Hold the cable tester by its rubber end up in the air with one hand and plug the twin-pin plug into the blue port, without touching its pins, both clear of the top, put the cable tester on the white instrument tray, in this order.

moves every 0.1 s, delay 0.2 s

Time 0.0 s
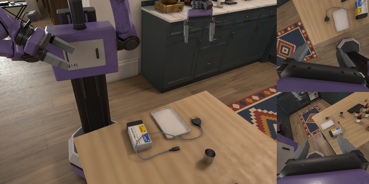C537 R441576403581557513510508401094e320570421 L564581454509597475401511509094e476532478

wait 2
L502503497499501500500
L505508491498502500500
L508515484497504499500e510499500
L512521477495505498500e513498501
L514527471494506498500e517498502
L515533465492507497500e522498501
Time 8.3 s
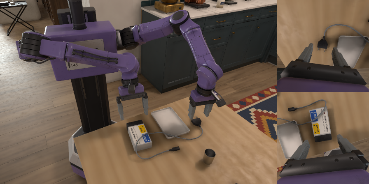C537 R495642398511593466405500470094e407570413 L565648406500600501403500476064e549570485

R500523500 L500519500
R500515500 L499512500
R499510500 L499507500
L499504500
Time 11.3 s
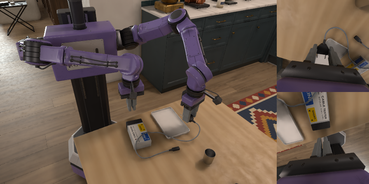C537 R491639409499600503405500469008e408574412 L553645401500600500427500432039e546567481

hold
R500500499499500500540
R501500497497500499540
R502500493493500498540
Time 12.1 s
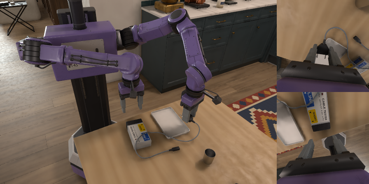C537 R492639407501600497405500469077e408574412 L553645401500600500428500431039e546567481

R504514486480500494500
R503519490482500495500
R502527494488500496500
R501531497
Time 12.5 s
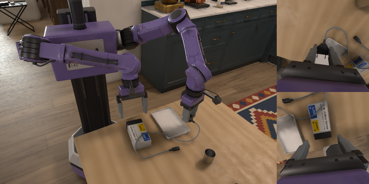C537 R494641402507597478405500469094e407571412 L553645401500600500428500431039e546567481

R500529499
R500522500
R500514500
R500508500
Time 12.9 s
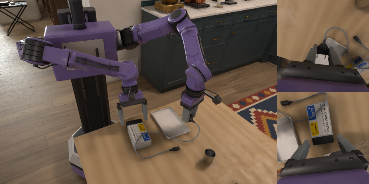C537 R495651399511593465405500469094e408575412 L553645401500600500427500431039e546567481

R500504500
hold
hold
R499500500500500500460
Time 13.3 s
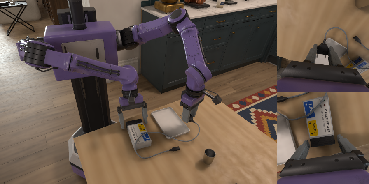C537 R495655399512593465405500469094e409577412 L553645401500600500428500431039e546567481

R499500500500500500460
R500499500500500500460
R500499500500501500490
R500499500500501500490
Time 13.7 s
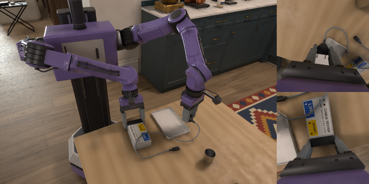C537 R494655399512593465405500469070e409577412 L553645401500600500428500431039e546567481

R500500500500500500490
hold
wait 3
R500496501502500501500 L500500500500499500500
R499492501504500501500 L500500500500497500500
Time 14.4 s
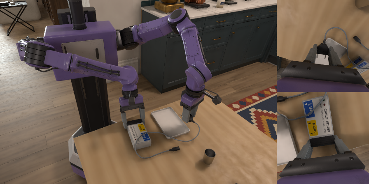C537 R495655399511593465405500469070e409577412 L552645401500600500427500431039e546567481

R499486504508500502500 L499499500500495500500
R497481507511500503500 L498499500500492500500
R496477511515500505500 L495498499500490500500
R494475516517500506500 L493497497500488500500
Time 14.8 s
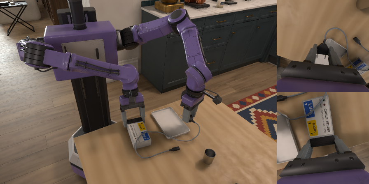C537 R494653400510595471405500469070e409577411 L553645400500600500430500428039e546567481

R493475520519499506500 L489496496500486500500
R493476523518498506500 L486495496500484500500
R492480523516499505500 L482494497500481500500
R492486524512499504500 L480493498500480500500
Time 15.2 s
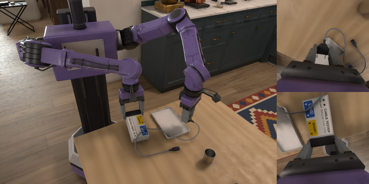C537 R492644406503600491405500469070e408576411 L550644399500600500442500419039e546566480

R492492524508499503500 L477493499500479500500
R492497522 L475493501500479500500
R492499520 L473493503500479500500
R493500518499499500500 L473493505500478500500
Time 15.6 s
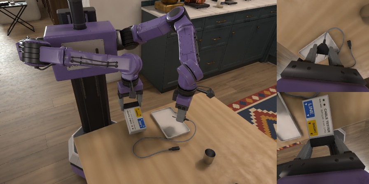C537 R490640414498600506405500467070e407575411 L543642399500600500463500407039e544565480

R494499517498499499500 L472494508500478500500
R495498514496499498500 L472494509500478500500
R497497508492499497500 L472495510500479500500
R499497503487499495500 L473495510500480501500
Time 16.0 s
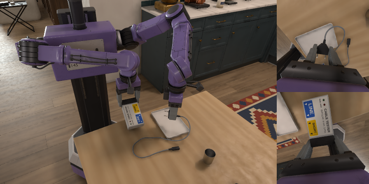C537 R487640420498600505406500466070e406574411 L534640400500600500488500401039e543562480

R501497499483500494500 L475496509500481501500
R501496497481500493500 L477496508501482501500
R501496496480500493500e499480510 L479497506501484500500
R501496496481500493500e500481511 L481498505500486500500
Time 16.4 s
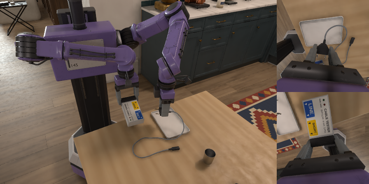C537 R487639421504599490406500466070e404570411 L525638404500600500512500401039e543560482

R501497497485500495500e501485510 L484499503500488500500
R501497498489500496500 L487499502500490500500
L490499501500493500500
R500499499497500499500 L492499500500496500500
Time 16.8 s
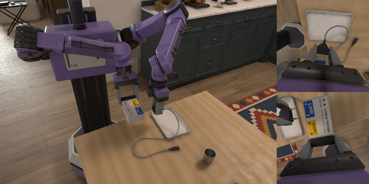C537 R487638420511594469406500466070e403564414 L518638405500600500529500404039e541558482

L494499499500498500500
L496499499
hold
L499500500
